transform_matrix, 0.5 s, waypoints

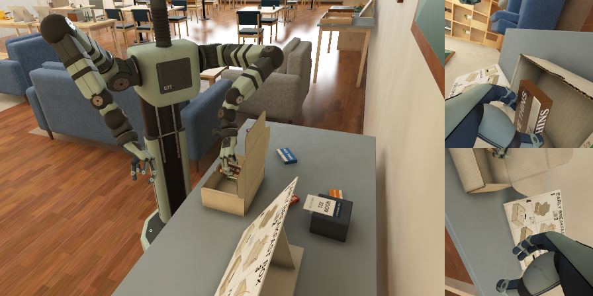R 472 -287 195, 28 -32 -91, 76 65 1, 43, tips 13 11 105, 20 67 105, 5 67 106, -8 34 55. L 482 41 105, 32 23 -92, -57 82 1, 50, tips 14 -7 105, 20 -71 105, 6 -70 105, -9 -36 47. Base. Camera 1265 -462 761, -74 43 -52, 53 85 -4
right matrix: -0.585 0.762 0.278 0.472 0.691 0.648 -0.320 -0.287 -0.424 0.005 -0.906 0.195; gripper: 0.043; thumb: 0.013 0.011 0.105; index: 0.020 0.067 0.105; middle: 0.005 0.067 0.106; ring: -0.008 0.034 0.055
left matrix: -0.753 -0.574 0.320 0.482 -0.526 0.819 0.231 0.041 -0.395 0.006 -0.919 0.105; gripper: 0.050; thumb: 0.014 -0.007 0.105; index: 0.020 -0.071 0.105; middle: 0.006 -0.070 0.105; ring: -0.009 -0.036 0.047
base: 0.000 0.000 0.000

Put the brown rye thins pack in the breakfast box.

right matrix: -0.585 0.762 0.279 0.472 0.691 0.648 -0.320 -0.287 -0.424 0.006 -0.906 0.195; thumb: 0.013 0.012 0.105; middle: 0.005 0.068 0.105; ring: -0.008 0.034 0.056
left matrix: -0.754 -0.573 0.322 0.486 -0.525 0.819 0.230 0.042 -0.395 0.004 -0.918 0.033; gripper: 0.036; thumb: 0.014 -0.027 0.102; index: 0.018 -0.061 0.104; middle: 0.005 -0.061 0.104
